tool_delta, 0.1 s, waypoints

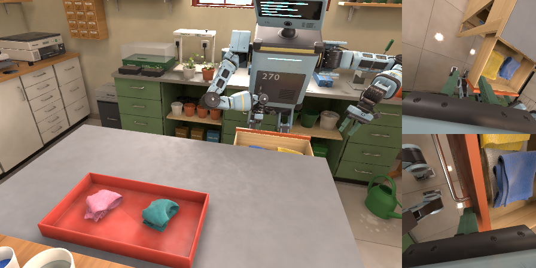R 351 739 1294, -6 95 -31, -22 -32 -92, 0. L 738 592 1073, -37 93 -5, -93 -36 5, 46. Base. Camera 1476, 1 50 86, 100 -2 0

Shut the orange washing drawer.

R501520506503500500500 L501500500500500499500 B500499500
